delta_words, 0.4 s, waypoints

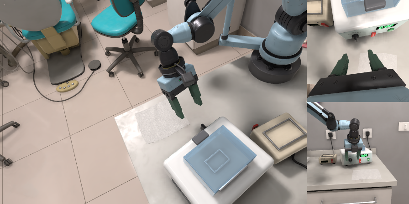R 31 509 317, 27 89 -37, -81 0 -59, 60. Camera 600, -12 82 56, 99 14 0

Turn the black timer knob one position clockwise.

R left 8 up 25 away 13 tipaway 0
